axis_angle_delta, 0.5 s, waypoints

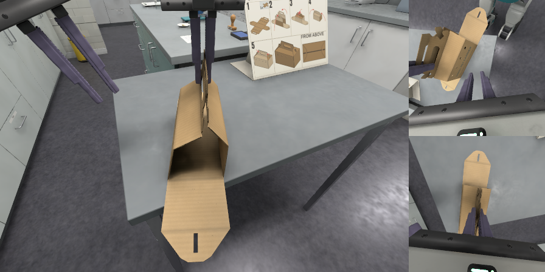R 509 -38 166, 0 0 -100, -5 -100 0, 9. L 445 143 178, 7 -27 -96, -55 79 -26, 21. Base. Head -5 44. Camera 151 -8 335, 72 -6 -69, -9 -100 0

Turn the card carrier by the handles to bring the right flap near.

right position: 0.2 1.1 -3.9; rotation: -0.76 0.64 0.03 0.2; gripper: 0.9
left position: 2.0 4.2 -4.2; rotation: -0.49 0.53 0.69 21.7
base: 0.0 0.0 0.0
head: -0.1 -0.1
